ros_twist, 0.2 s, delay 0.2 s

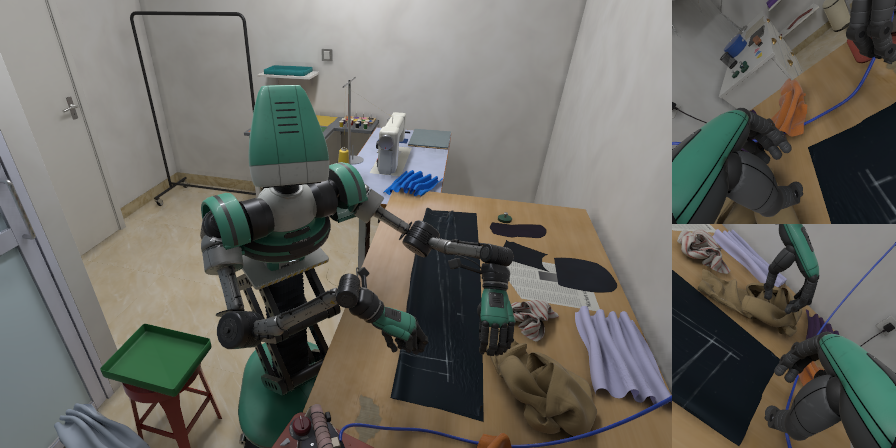R 577 35 956, 12 13 -98, 67 72 18, 36, tips 15 22 124, 24 72 126, 7 72 125, -10 40 66, -21 39 59. L 672 210 949, 9 -10 -99, -71 69 -14, 36, tips 15 -22 124, 21 -72 125, 4 -72 125, -13 -73 122, -27 -75 109. Base. Camera 1086 -498 1731, -72 47 -51, 56 83 -1

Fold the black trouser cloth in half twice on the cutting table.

right_twist: {linear: {x: -0.008, y: 0.053, z: 0.001}, angular: {x: -0.01, y: 0.01, z: 0.08}}
right_gripper: {position: 0.035}
right_thumb: {thumb_x: 0.000, thumb_y: 0.000, thumb_z: 0.000}
right_index: {index_x: 0.000, index_y: 0.000, index_z: 0.000}
right_middle: {middle_x: 0.000, middle_y: 0.000, middle_z: 0.000}
right_ring: {ring_x: 0.000, ring_y: 0.000, ring_z: 0.000}
right_little: {little_x: 0.000, little_y: 0.000, little_z: 0.000}
left_twist: {linear: {x: 0.000, y: 0.000, z: 0.000}, angular: {x: 0.00, y: 0.00, z: 0.00}}
left_gripper: {position: 0.036}
left_thumb: {thumb_x: 0.000, thumb_y: 0.000, thumb_z: 0.000}
left_index: {index_x: 0.000, index_y: 0.000, index_z: 0.000}
left_middle: {middle_x: 0.000, middle_y: 0.000, middle_z: 0.000}
left_ring: {ring_x: 0.000, ring_y: 0.000, ring_z: 0.000}
left_little: {little_x: 0.000, little_y: 0.000, little_z: 0.000}
cmd_vel: {linear: {x: 0.003, y: -0.013}, angular: {z: -0.07}}
